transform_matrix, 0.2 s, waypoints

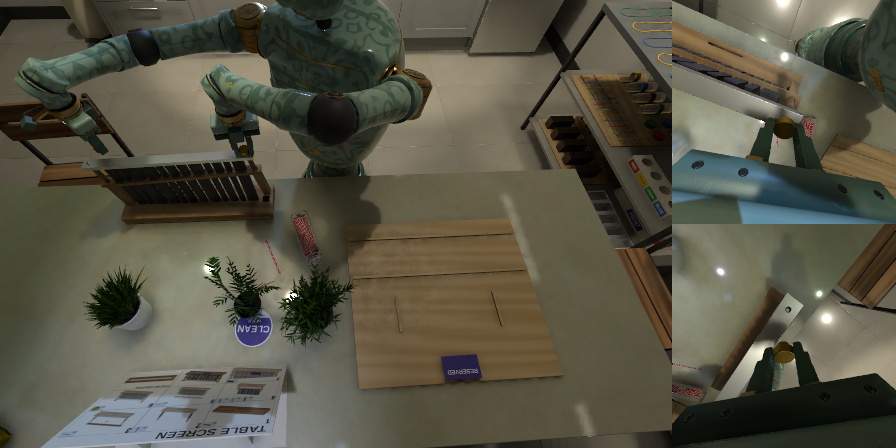R 565 -418 288, 1 0 -100, -10 -99 -1, 26. L 359 -78 290, 0 1 -100, -70 72 1, 26. Base. Camera 755 454 1013, -41 -24 -88, -54 84 2
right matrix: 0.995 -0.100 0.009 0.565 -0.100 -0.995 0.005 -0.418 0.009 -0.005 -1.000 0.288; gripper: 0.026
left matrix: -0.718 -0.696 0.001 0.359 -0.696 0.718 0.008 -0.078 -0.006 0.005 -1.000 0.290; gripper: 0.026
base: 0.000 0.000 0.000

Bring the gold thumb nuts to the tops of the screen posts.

right matrix: 0.997 -0.081 0.009 0.566 -0.081 -0.997 0.004 -0.419 0.008 -0.005 -1.000 0.286; gripper: 0.000
left matrix: -0.359 -0.933 0.004 0.361 -0.933 0.359 0.007 -0.078 -0.008 -0.002 -1.000 0.291; gripper: 0.000
